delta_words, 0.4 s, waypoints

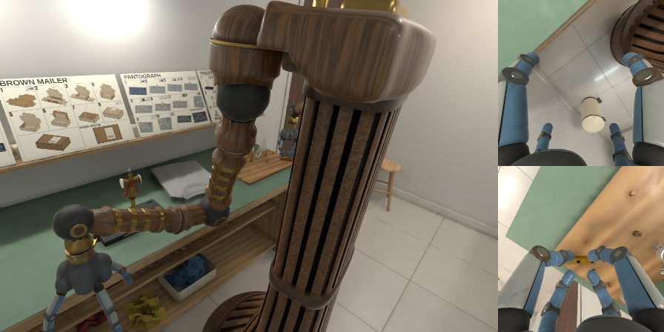R 317 720 1677, 0 100 -1, -67 0 74, 42, tips 0 -31 179, 31 0 179, 0 31 179, -31 0 179. L -360 723 518, 0 100 0, 56 0 83, 195, tips 0 110 179, 110 0 179, 0 -110 179, -110 0 179. Base. Camera 791, 4 45 89, 100 -10 0

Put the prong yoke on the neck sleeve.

R right 9 down 13 away 10 cw 1 close 1t500500500i501500500m500500500r500500500 L right 0 B500500500
